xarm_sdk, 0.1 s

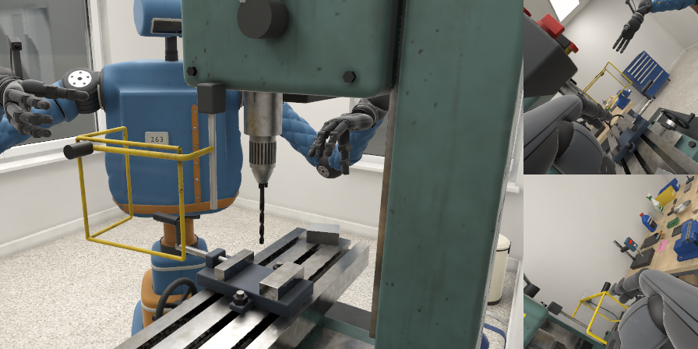R 563 -194 1274, 33 94 -12, 93 -34 -14, 96, tips 17 -13 122, 29 106 124, 6 107 125, -18 107 121. L 484 339 1130, 37 -33 -87, -42 78 -47, 96, tips 17 13 122, 29 -106 123, 6 -107 125, -18 -107 121. Camera 1379 -16 1356, -94 20 -26, 21 98 1
right.set_servo_cartesian([563.5, -194.5, 1273.6, -130.4, -79.3, 20.6])
right.set_gripper_position(850)
right.move_thumb(16.8, -12.7, 121.9)
right.move_index(29.1, 105.9, 123.5)
right.move_middle(5.6, 107.0, 124.6)
right.move_ring(-18.0, 106.8, 121.1)
left.set_servo_cartesian([484.2, 338.8, 1130.4, -151.4, 8.5, -147.2])
left.set_gripper_position(850)
left.move_thumb(16.9, 12.6, 122.0)
left.move_index(29.1, -106.0, 123.5)
left.move_middle(5.6, -106.9, 124.6)
left.move_ring(-18.0, -107.0, 121.0)

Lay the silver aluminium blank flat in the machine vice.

right.set_servo_cartesian([563.5, -194.4, 1273.3, -130.5, -79.3, 20.6])
left.set_servo_cartesian([491.6, 333.2, 1110.1, -156.0, 18.3, -158.3])
